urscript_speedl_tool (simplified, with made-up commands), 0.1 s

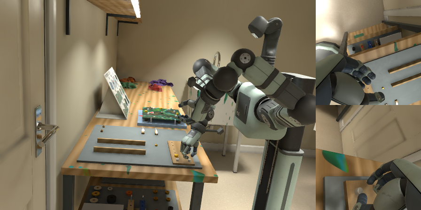R 173 468 1020, -1 100 0, -69 -1 -72, 11, tips 14 22 90, 14 56 91, 6 36 62, -8 34 55. L 101 232 872, -61 24 76, -15 -97 19, 25, tips 12 -21 105, 18 -58 106, 4 -58 106, -10 -58 102. Base. Camera 500, 2 24 97, 100 -9 0

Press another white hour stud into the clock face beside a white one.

right: speedl(in_tool([0.010, 0.001, 0.040, 0.00, 0.00, 0.00]), a=5)
right: rq_move(225)
right: set_thumb([0.000, 0.021, 0.000])
right: set_index([0.000, -0.010, 0.000])
right: set_middle([0.000, 0.000, 0.000])
right: set_ring([0.000, 0.000, 0.000])
left: speedl(in_tool([0.000, 0.000, 0.000, 0.00, 0.00, 0.00]), a=5)
left: rq_move(176)
left: set_thumb([0.000, 0.000, 0.000])
left: set_index([0.000, 0.000, 0.000])
left: set_middle([0.000, 0.000, 0.000])
left: set_ring([0.000, 0.000, 0.000])
set_base([0.000, 0.000, 0.00])
